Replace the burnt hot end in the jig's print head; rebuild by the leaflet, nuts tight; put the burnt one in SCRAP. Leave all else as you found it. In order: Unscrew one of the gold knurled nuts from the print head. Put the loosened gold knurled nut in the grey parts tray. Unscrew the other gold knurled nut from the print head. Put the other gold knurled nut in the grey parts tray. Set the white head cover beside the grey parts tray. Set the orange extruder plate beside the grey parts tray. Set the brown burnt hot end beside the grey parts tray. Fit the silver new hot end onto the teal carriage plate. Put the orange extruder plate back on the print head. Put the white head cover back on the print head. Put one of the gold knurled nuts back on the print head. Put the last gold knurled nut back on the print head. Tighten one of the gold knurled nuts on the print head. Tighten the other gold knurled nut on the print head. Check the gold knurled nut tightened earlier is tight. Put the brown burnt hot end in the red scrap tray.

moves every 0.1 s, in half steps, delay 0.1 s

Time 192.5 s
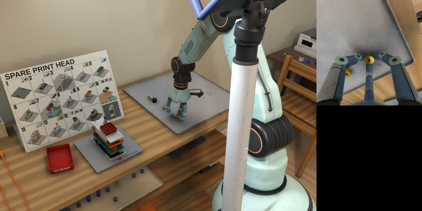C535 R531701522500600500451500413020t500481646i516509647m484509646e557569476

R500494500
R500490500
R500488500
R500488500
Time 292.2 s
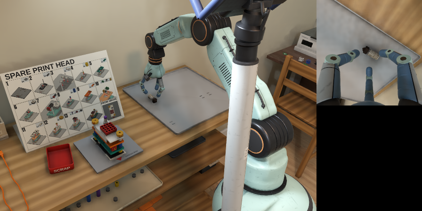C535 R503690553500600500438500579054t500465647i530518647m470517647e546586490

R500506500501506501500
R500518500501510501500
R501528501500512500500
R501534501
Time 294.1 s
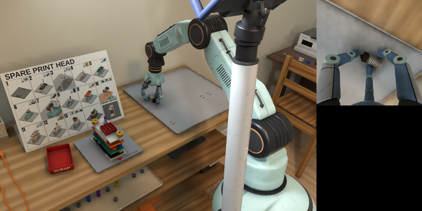C535 R503700553500600500444500583048t500464647i526515649m474515649e545591492

Ri496498500m503498500
Ri496498500m504497500
Ri496498500m505497499
Rm506496498
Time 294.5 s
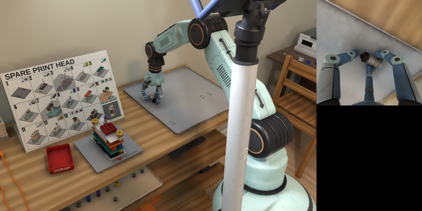C535 R503700553500600500444500583042t500464647i523513649m477513649e545591492

Ri497499500m507496498
hold
Rm505498499
Rm503498499
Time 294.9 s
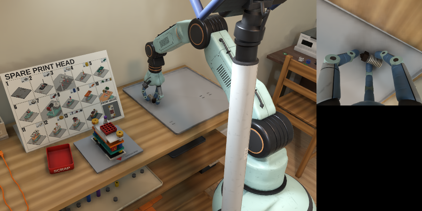C535 R503700553500600500444500583036t500464647i521512649m484509647e545591492

Rm505498499
Rm505498498
Rm506498498
R500498500m506499498
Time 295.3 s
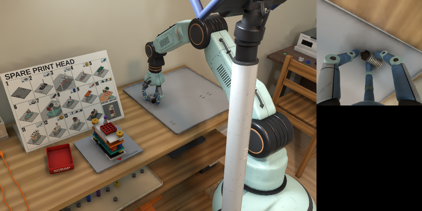C535 R503700553500600500444500583034t500464647i521512649m486507647e545591492

R500494500m506500498
R500488500m505501498
R500484500m504502499
R500486500m502503499
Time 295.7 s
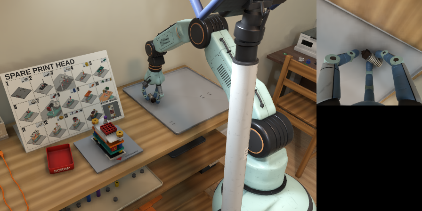C535 R503698553500600500444500583034t500464647i523513650m489507646e545590492

R500488500m500503500
R500492500m498503500
Rm497501501
hold
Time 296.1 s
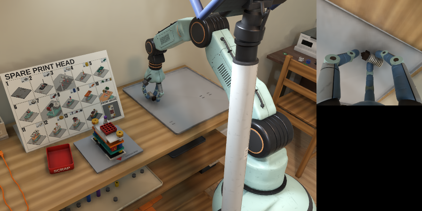C535 R503696553500600500444500583036t500464647i522513650m486510647e545589491

Rm501497500
Rm503496499
Ri499499500m502497499
Rm501499500
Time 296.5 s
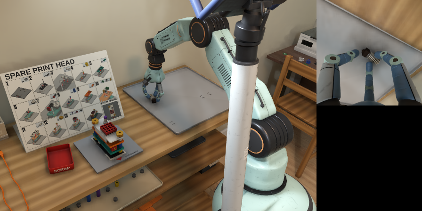C535 R503696553500600500444500583033t500464647i520512649m486507647e545589491

hold
Rt500504500i508504497m487508500
R500502500t500501500i511506497m483510500
R500504500
R500504500
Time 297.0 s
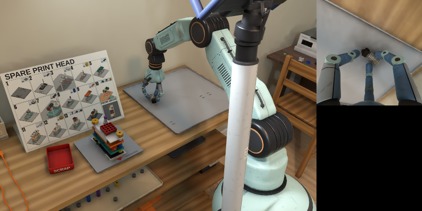C535 R503696553500600500444500583041t500467647i524514647m479512647e545589491

R500504500
Rm499501500
hold
hold
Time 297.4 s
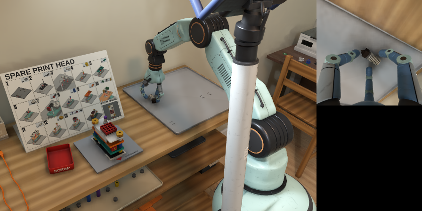C535 R503697553500600500444500583053t500466647i530517646m470517647e545589491

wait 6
R500502500500504500500
R499502499500508500500
R499502496500512500500
R499502496500516500500
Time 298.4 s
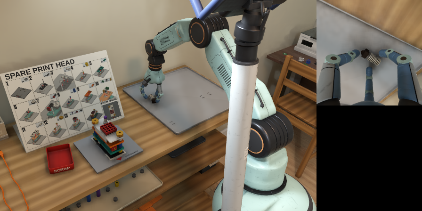C535 R503697553500600500448500585053t500466647i530517646m470517647e545589491

R499504496500518500500
R499506496500516500500
R500510497500510500500
R501512499
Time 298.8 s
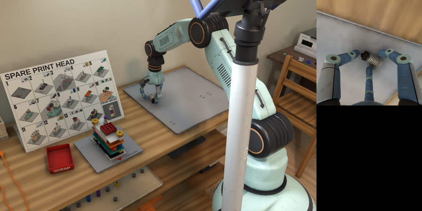C535 R503698552500600500458500591053t500466647i530517646m470517647e545589491

R500510500
hold
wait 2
Rt500499500i497498501m503499501
hold
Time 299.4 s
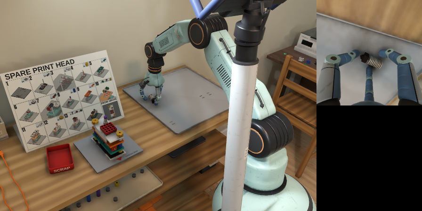C535 R503700552500600500459500591053t500466647i530517646m470517647e544590492

Rt500499500m503498501
Ri497499501m503498501
Ri497499501
Ri497499501m503498501
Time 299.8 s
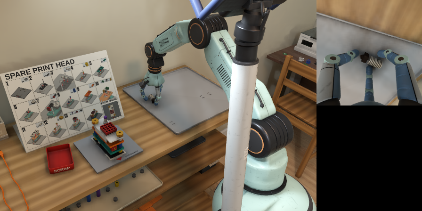C535 R503700552500600500459500591049t500465647i527515648m474515648e544590492

Ri497498501m503498501
hold
Ri497498501m503498501
Ri497498500m503498500
R500500500i496498500m503498500
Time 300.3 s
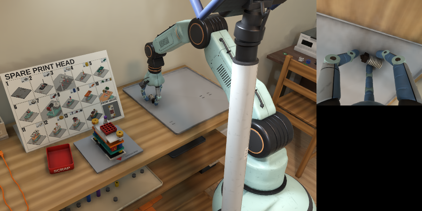C535 R503700552500600500459500591044t500465647i523514649m477514649e544590492

Ri496497500m504498500
Ri496497499m505498499
Ri495497499m505497499
Ri495497499m505497498
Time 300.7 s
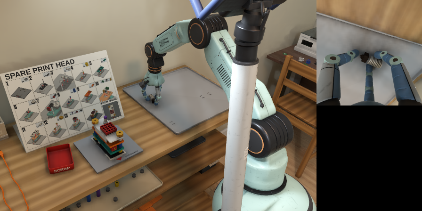C535 R503700552500600500459500591037t500465647i519511649m481511649e544590492

Ri495498499
Ri495498499
Ri495499498
hold
